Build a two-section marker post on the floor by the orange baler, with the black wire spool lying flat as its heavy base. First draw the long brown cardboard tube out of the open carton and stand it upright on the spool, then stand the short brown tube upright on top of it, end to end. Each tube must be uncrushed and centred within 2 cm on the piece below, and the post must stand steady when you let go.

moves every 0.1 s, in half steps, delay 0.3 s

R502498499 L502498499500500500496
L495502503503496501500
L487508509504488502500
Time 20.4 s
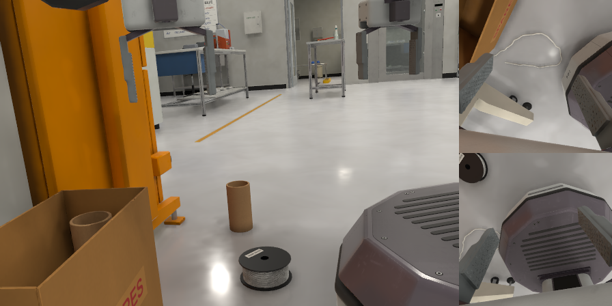C512 R582515461500600500598500522104e644475423 L481513401500600500598500522104e463383382

L477516516507480503500
L466520524511472505500
L458524527513468505500
L456526528513466505500
L455528529515464507500
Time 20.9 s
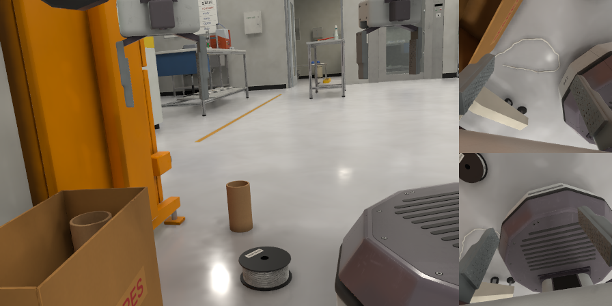C512 R582515461500600500598500522104e644475423 L476516405498600504594500534100e463386381

L455528529513464508500
L453528528511464509500
L453526528511464509500
L453526528512464511500
L454526525511466512500
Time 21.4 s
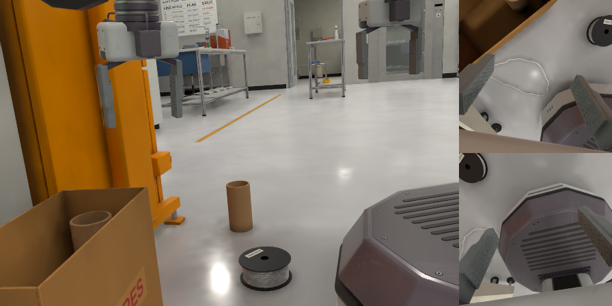C512 R582515461500600500598500522104e644475423 L465523412490599513580500561100e464394378

L454526525508466511500
L452524526508464511500
L451524524509464513500
L451526524507466514500
L456526521506466513500
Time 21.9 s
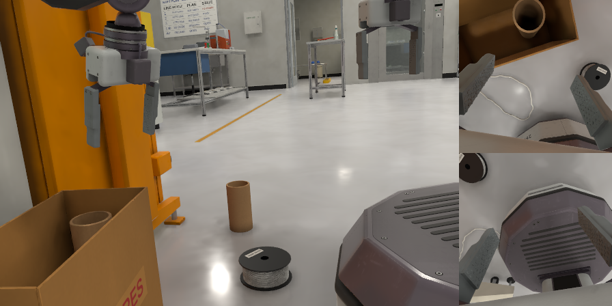C512 R582515461500600500598500522104e644475423 L452530419476596516557500582100e466406375

L457522522506468513500
L465518517505472511500
L475512513501480509500
L486506507502488506500
hold
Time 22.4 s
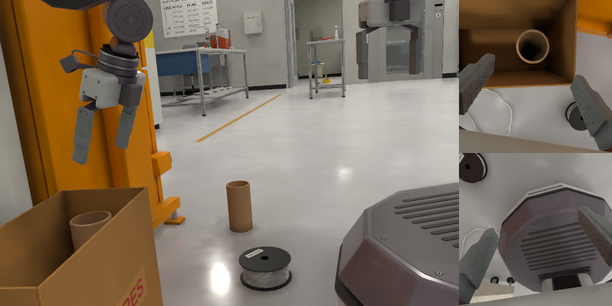C512 R582515461500600500598500522104e644475423 L441537424462592513532500595100e470419376

hold
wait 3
L499496498
hold
hold
hold
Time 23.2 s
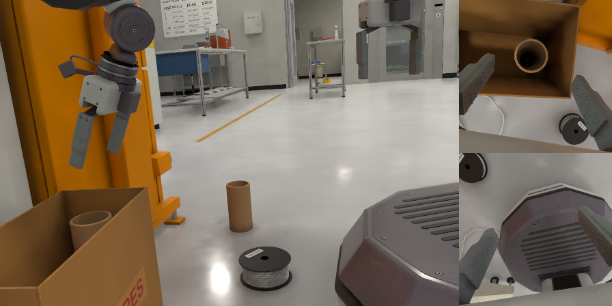C512 R582515461500600500598500522104e644475423 L439538425459591511527500596100e471422377

R500502500
R500510500e498510501 L502508499e501512502
R502526499e498528501 L502526499e501530502
R502542499e500542500 L503544500e501548502
R502554499e502546499 L500552500e504556502
R502552499e502544499 L500550500e504554502
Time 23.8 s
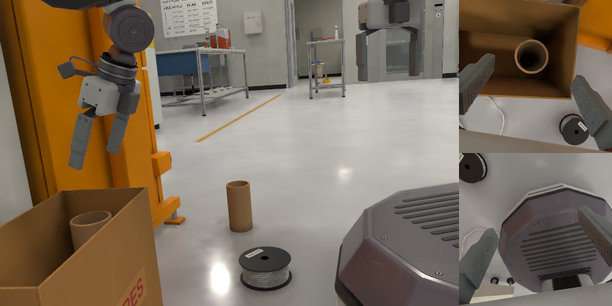C512 R582517461500600500598500522104e644477423 L439540425459591511527500596100e471424377

R502548499e500544500 L502544499e503550500
R500540500e498544501 L503538500e500544500
R500532500e497544502 L502530499e496536501
Re497530502 Le496520501
hold
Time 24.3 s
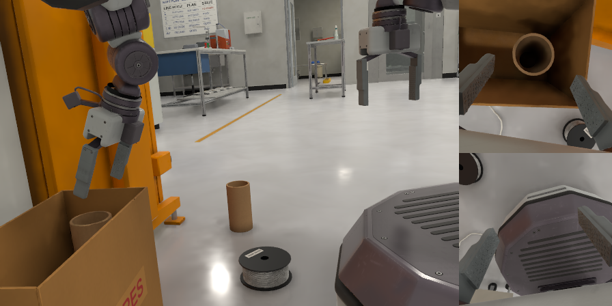C512 R582530461500600500598500522104e644488423 L439553425459591511527500596100e472437377

L500496500
hold
hold
hold
L479510505
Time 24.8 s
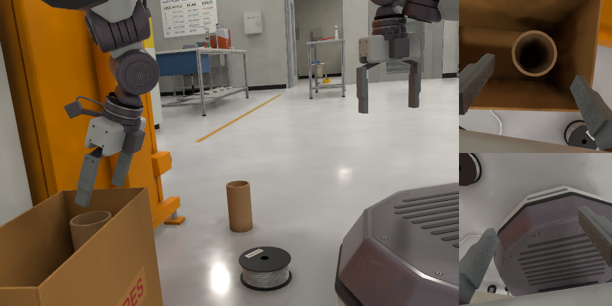C512 R582532461500600500598500522104e644492423 L439555425459591511527500596100e471439377

L461522510
R502500499 L459540511
L471550508
L486554505
L495548503
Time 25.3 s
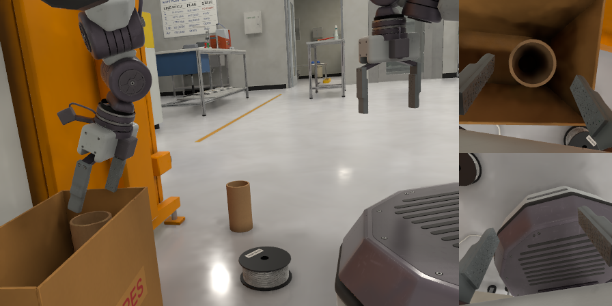C512 R582532461500600500598500522104e644492423 L433559427459591511527500596100e473445380

L500542500
L502536499
L502522499
hold
hold
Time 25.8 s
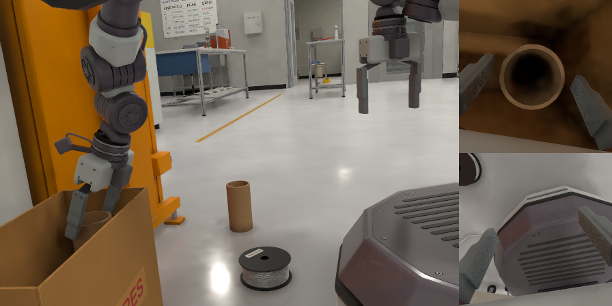C512 R582532461500600500598500522104e644492423 L431572427459591511527500596100e480456385

hold
L500496500500500500470
hold
hold
hold
hold
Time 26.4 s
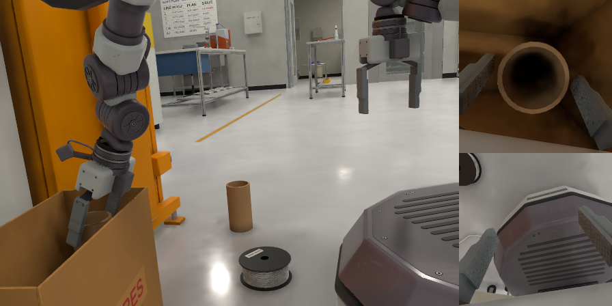C512 R582532461500600500598500522104e644492423 L431573427459591511527500596097e481457386

hold
hold
hold
L502498499500500500496
hold
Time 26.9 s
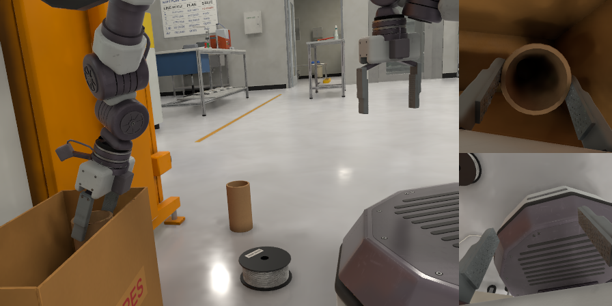C512 R582532461500600500598500522104e644492423 L431573427460591511527500596073e481457386

hold
hold
hold
L502476499
L502452499
L496418501
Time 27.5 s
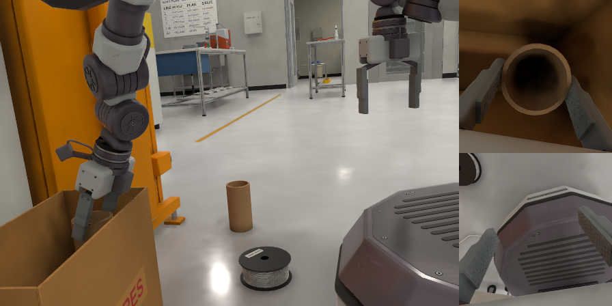C512 R582532461500600500598500522104e644492423 L431573427459591511527500596073e481457386

L498398501e453414472
L498386501e451400478
L499382498e455394485
L499382498e461392493
L499380498
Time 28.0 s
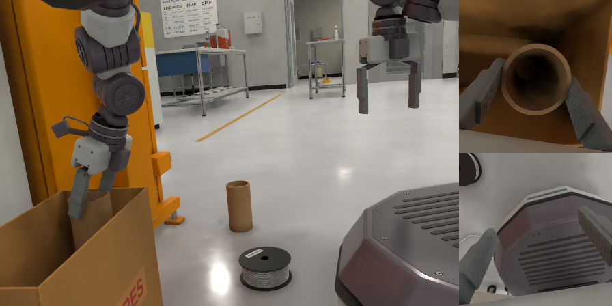C512 R582532461500600500598500522104e644492423 L431560427460591511527500596073e474446380

L500380500
L500382500
L500380500
L499380498
L499384498
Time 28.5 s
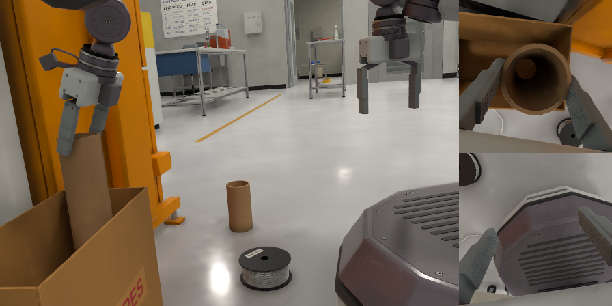C512 R582532461500600500598500522104e644492423 L431529427460591511527500596073e463411380

L500394500
L499414498
L499440498
L499468498
hold
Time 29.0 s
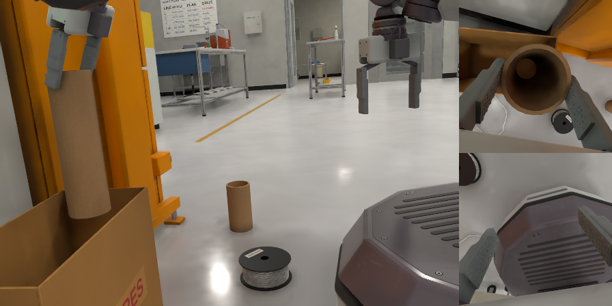C512 R582532461500600500598500522104e644492423 L431502427460591511527500596073e465382385

hold
hold
L524494513501506502500
L545494527501512502500
L571496543500520500500
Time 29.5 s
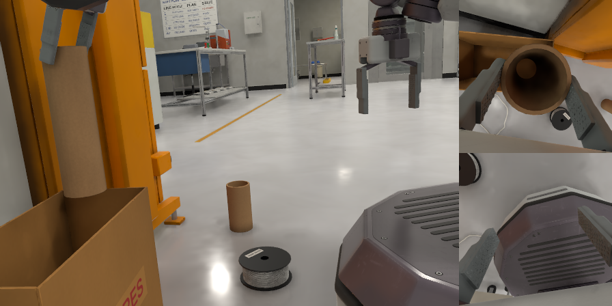C512 R582532461500600500598500522104e644492423 L431497427460591511527500596073e466378385

L587498554499528498500
L599502562500530500500
L597506562500530500500e486560505
L581512551502524499500
L561514538502518499500e490594482
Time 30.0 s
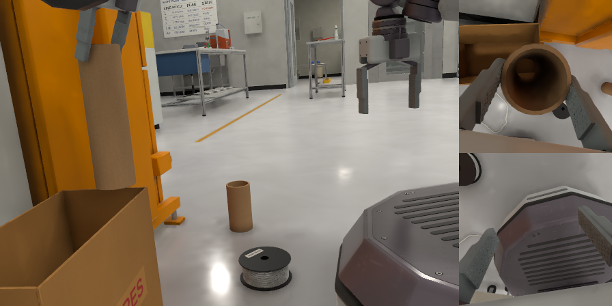C512 R582532461500600500598500522104e644492423 L448497438462591518544501590073e465383386

L549514529502514499500e498646455
L545516527502514499500e514676456
L558528538503518501500e521662492
L576544550503522501500e522628528
L585560556502526499500e522596546
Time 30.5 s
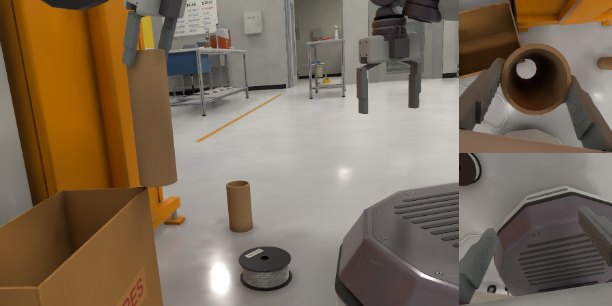C512 R582532461500600500598500522104e644492423 L464501447466591524558501581073e464413380

L584568551501524497500e522574546
L581572546500524500500e525570539
L580572544500524500500
L577574544500524500500
L577574544500522497500e550584509
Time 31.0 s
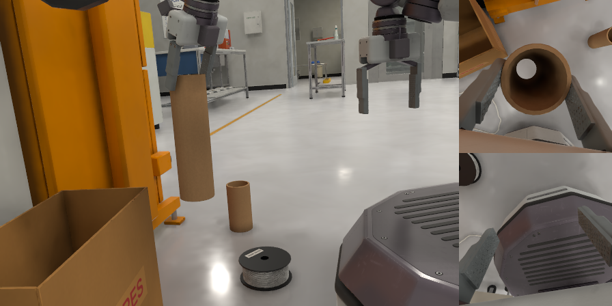C512 R582532461500600500598500521104e644492423 L483516460471590531573500568073e470439390

L577574541499522498500e551578506
L579574543499524498500e550568509
L572576540500522500500e542554512
L564580536502520499500e540546516
L547580526502514499500e533536516
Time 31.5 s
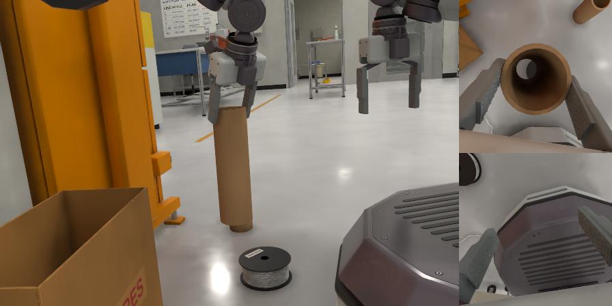C512 R582532461500600500598500522104e644492423 L502536472478591536586500551073e482460394

L526574513502508499500e526526513
L509556503
L500538497
L498524497
L498520497
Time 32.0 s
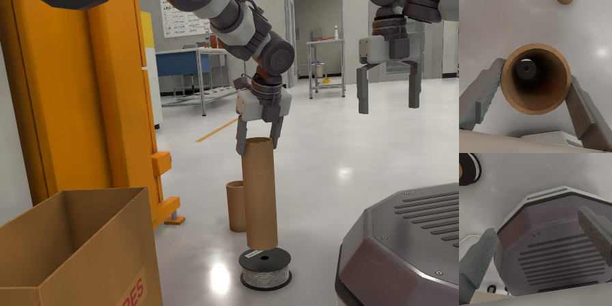C512 R582532461500600500598500522104e644492423 L513555478483591538591500542073e490468398

L499520498
L499520498
L501512497
hold
hold
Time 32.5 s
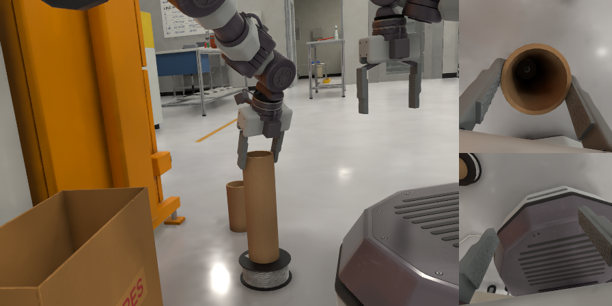C512 R582532461500600500598500522104e644492423 L512561478483591539591499542073e492470398

hold
L502504499498500501530
hold
hold
hold
hold
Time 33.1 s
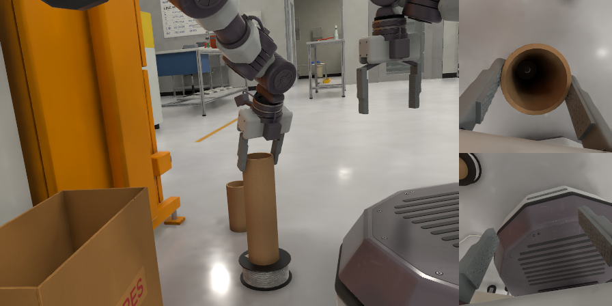C512 R582532461500600500598500522104e644492423 L512562478482591538591500542077e492471398

hold
hold
hold
R496490522507500503500 L500476500
R492482547512500504500 L500450500
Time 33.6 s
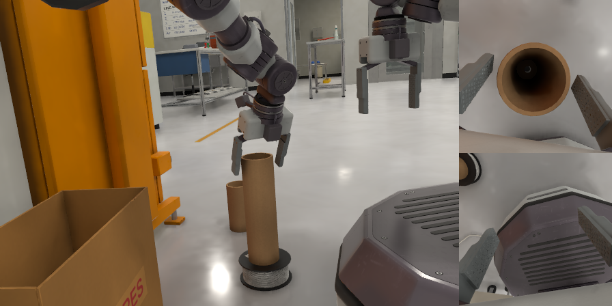C512 R582532461500600500598500522104e644492423 L512562478482591538591500542103e492471398

R484470572518500505500 L499420506
R483462585519500504500 L497406514500502500500e479478508
R481452591519500503500 L492408545e490486534
R481450591515500504500 L487426572503504500500e505496560
R481448589512500504500 L486444595503504500500e515502577
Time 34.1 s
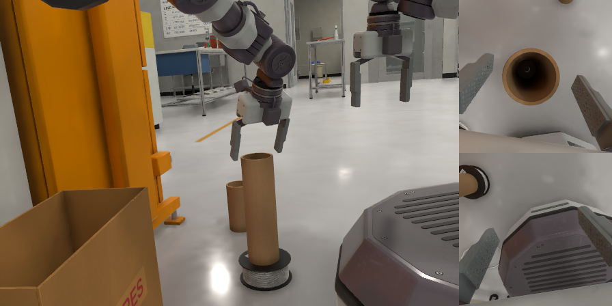C512 R579527474498599510598500522104e642491432 L512549479483591538591500542103e489467398

R482448586509500503500 L484454604503504500500
R482444583508500501500 L483456609504504502500
R482444583507500503500 L482458607502504503500
R482442583506500501500 L482458607504504502500
R484442582506500501500 L483456609504504502500
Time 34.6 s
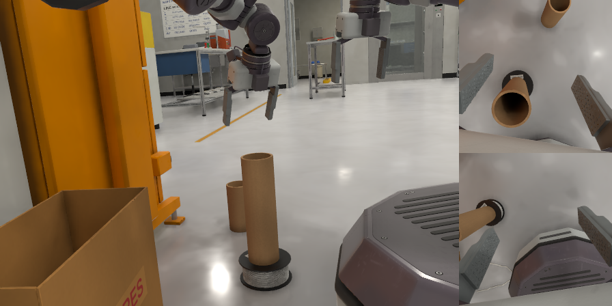C512 R574514496496598520598500522104e634486445 L508535502483590541592500538103e492466415

R483444577506500501500 L484458606504506502500
R485448574 L485456608
R488456560503500501500 L484458606504504502500
R493468542503500500500 L484458604504504502500
R496482522 L484460599504504502500
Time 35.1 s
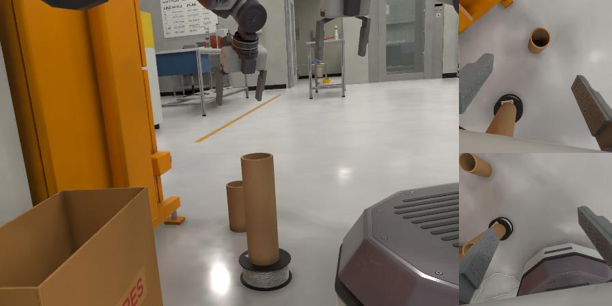C512 R570501517495597524598500522104e624476459 L504525529484588544594500535103e497460437

L485460594504504502500
L489468576504504502500
L492476552
L496488525
hold
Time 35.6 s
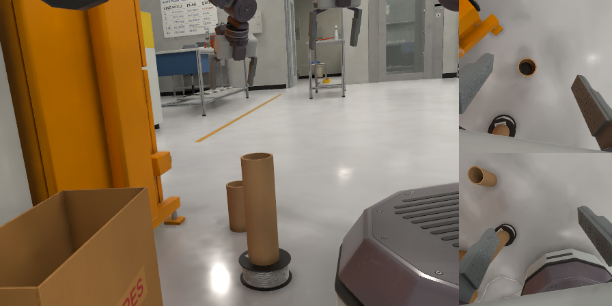C512 R569497523495597525598500522104e622473463 L500517552485587546595500531103e504451453

hold
hold
hold
hold
R503498498 L502498496
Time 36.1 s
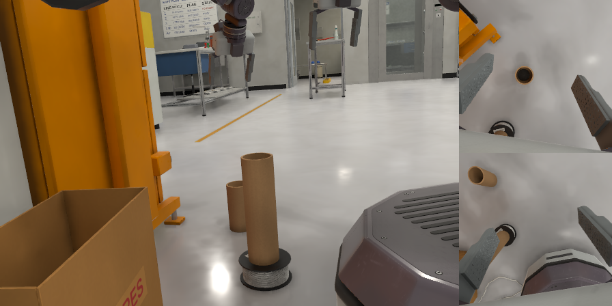C512 R569497523495597525598500522104e622473463 L499515557484587547595500531103e508446460

hold
L503498498
hold
R502498499
hold
R502500499 L502498499
R502506499e500508500 L502504499e498500504
R502514499e500516500 L503514498e498510504
R502524499e498526501 L500524497500500500500e500522503
R502530499e498532501 L500530497e502532503
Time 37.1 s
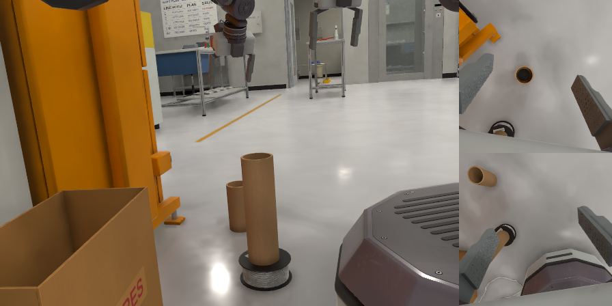C512 R569497522495597525598500522104e622474463 L499515557484587547595500531103e508446459

R502540499e500540500 L500538497e504540502
R502548499e502544499 L500546497e505544504
R502556499e503548498 L502554499e508546504
R502554499e502548499 L502552499e507548503
R500544500e500546500 L502546499e504546502
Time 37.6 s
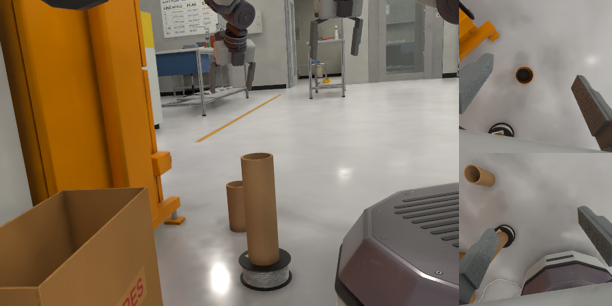C512 R569505522495597525598500522104e622482462 L499523557485587547595500531103e507455459

R500544500e498546501 L500544497e504546502
R500544500e498546501 L502544499e502544503
R502544499e500546500 L502544499e502546503
R502544499e500546500 L502542499e504546502
R502542499e500544500 L500540497e504544502
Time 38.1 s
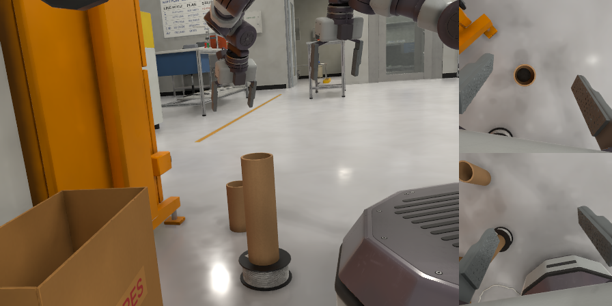C512 R569518522495597525598500522104e623494462 L499536557485587547595500531103e508467460

R502542499e499544498 L502542499e504542502
R502542499e497544500 L502542499e502544503
R500544500e498546501 L502544499e502544503
R500546500e500546500 L502544499e502546503
R500544500e500546500 L500542497e503546500
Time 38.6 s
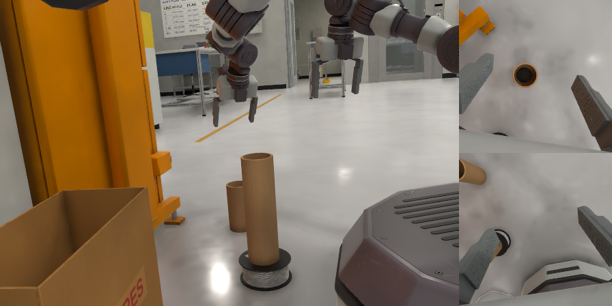C512 R569530522495597525598500522104e623506462 L499548557485587547595500531103e508478460

R502544499e500546500 L502542499e504546502
R502544499e500546500 L502544499e504544502
R502542499e500544500 L502542499e502544503
R500544500e500546500 L500542497e501544502
R500542500e498546501 L500540497e501546502
